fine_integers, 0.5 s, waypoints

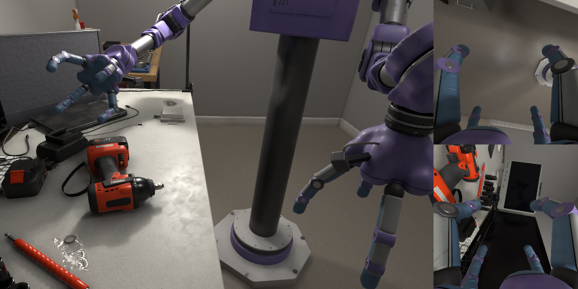R 651 -445 217, 95 30 -12, 28 -55 79, 145, tips 0 -83 179, 82 0 179, 0 82 179, -82 0 179. L 736 258 142, 0 0 -100, 0 -100 0, 195, tips 0 110 179, 110 0 179, 0 -110 179, -110 0 179. Camera 1173 144 466, -83 -31 -46, -39 92 7
65100,-44471,21722,17192,12032,17688,14500,0,-8266,17926,8191,0,17912,-5,8193,17912,-8193,-1,17912,73622,25830,14228,-31402,5,-7,19540,0,10979,17881,10987,-4,17877,-2,-10987,17877,-10987,2,17877

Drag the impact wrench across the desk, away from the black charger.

66466,-45710,20946,16869,8444,12596,14528,0,-8275,17951,8272,0,17907,-5,8272,17907,-8273,-2,17907,73618,25835,14223,-31409,5,-11,19540,0,10979,17881,10987,-4,17877,-2,-10987,17877,-10987,2,17877
